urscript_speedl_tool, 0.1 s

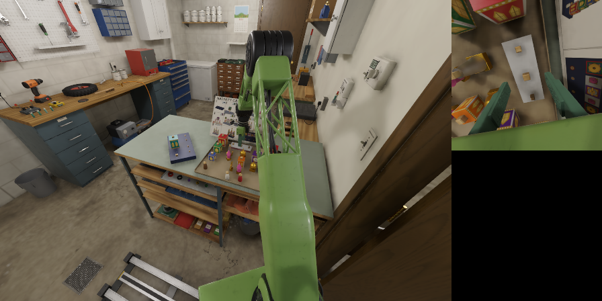R 108 636 908, 0 100 0, 37 0 93, 67. Base. Head -14 38. Camera 691, 0 61 79, 100 0 0

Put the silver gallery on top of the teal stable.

speedl(in_tool([-0.002, 0.003, 0.006, 0.00, 0.00, 0.00]), a=5)
rq_move(90)
set_base([0.000, 0.000, 0.00])
set_head([0.00, 0.00])
